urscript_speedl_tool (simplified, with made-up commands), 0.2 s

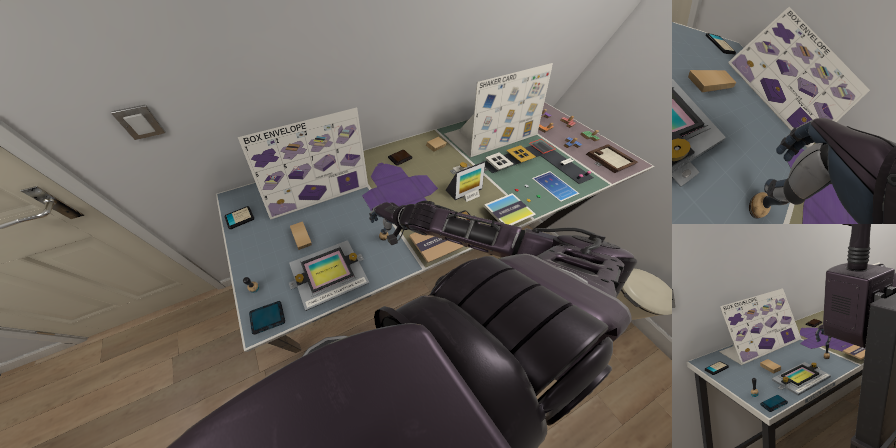R 135 604 384, -6 99 8, -53 -10 84, 33, tips 13 17 104, 20 62 105, 5 62 105, -8 34 56, -18 33 50. Base. Head -29 57. Camera 712, 0 84 54, 100 0 0

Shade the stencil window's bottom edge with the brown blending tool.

speedl(in_tool([-0.110, -0.017, 0.016, 0.01, -0.03, 0.17]), a=5)
rq_move(150)
set_thumb([0.000, 0.000, 0.000])
set_index([0.000, 0.000, 0.000])
set_middle([0.000, 0.000, 0.000])
set_ring([0.000, 0.000, 0.000])
set_little([0.000, 0.000, 0.000])
set_base([0.000, 0.000, 0.00])
set_head([0.00, 0.00])
